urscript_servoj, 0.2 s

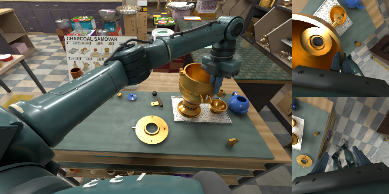R joints 135 70 -113 124 113 -98 88, 336 -288 311, -1 0 -100, -57 -82 0, 72. L joints 86 -5 -71 43 84 -97 11, 556 -54 215, -10 -17 -98, -58 -79 19, 6. Torso joints 483. Base. Head 23 44. Camera 106 32 545, 66 28 -70, 39 -92 0
servoj([2.3541, 1.2182, -1.9720, 2.1679, 1.9789, -1.7127, 1.5276]) # right
rq_move(89) # right
servoj([1.5016, -0.0929, -1.2391, 0.7524, 1.4591, -1.6907, 0.1994]) # left
rq_move(240) # left
set_torso([0.483])
set_base([0.000, 0.000, 0.0000])
set_head([0.4056, 0.7687])

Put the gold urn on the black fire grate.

servoj([2.3551, 1.2207, -1.9717, 2.1714, 1.9786, -1.7130, 1.5291]) # right
servoj([1.5000, -0.1174, -1.2524, 0.6888, 1.4351, -1.6716, 0.1565]) # left
rq_move(255) # left
set_base([0.000, 0.000, -0.0004])
